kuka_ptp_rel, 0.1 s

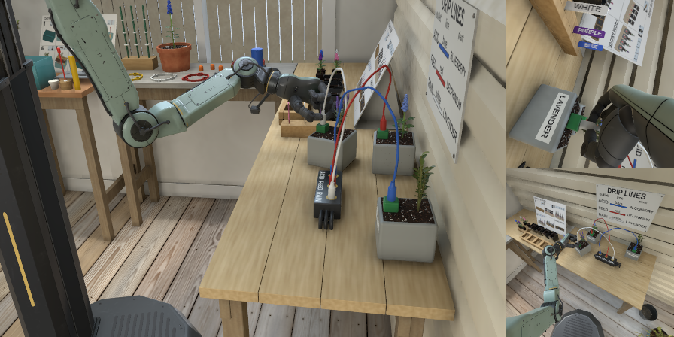R joints -24 11 100 -54 -61 -18, 687 54 937, 40 -81 -43, 90 42 6, 0, tips 21 42 127, 26 70 130, 8 54 76, -13 51 67. Torso joints 640. Base. Camera 384 -1158 1385, 7 90 -43, 99 -10 -5

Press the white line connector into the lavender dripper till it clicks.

PTP_REL {A1 0.03, A2 0.04, A3 0.37, A4 0.19, A5 -0.21, A6 -0.37}
GRIP(0.0)
SET_thumb({thumb_x -0.3, thumb_y -1.7, thumb_z 1.2})
SET_index({index_x -0.6, index_y 1.5, index_z 0.7})
